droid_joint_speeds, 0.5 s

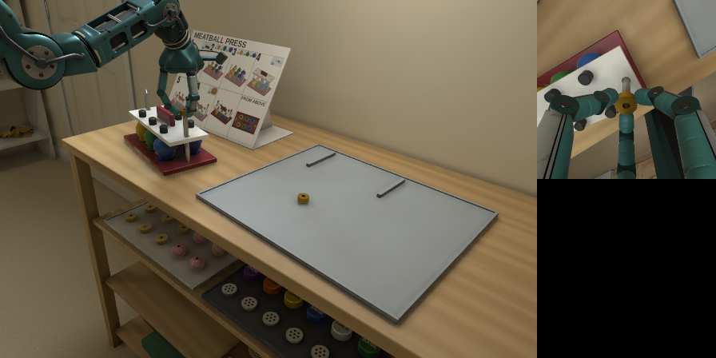R joints -57 30 83 15 -75 159, 342 451 156, -1 0 -100, -19 -98 0, 22, tips 0 -20 153, 17 10 152, -17 10 152. Torso joints 822. Base. Camera 688 -437 468, -13 87 -47, 98 17 3

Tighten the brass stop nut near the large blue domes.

[0.15, 0.39, -0.73, 0.82, -0.80, -1.97, 0.82, 0.000, -0.005, 0.001, 0.004, 0.002, -0.001, -0.005, 0.003, 0.001, 0.000, 0.000, 0.000, 0.000]
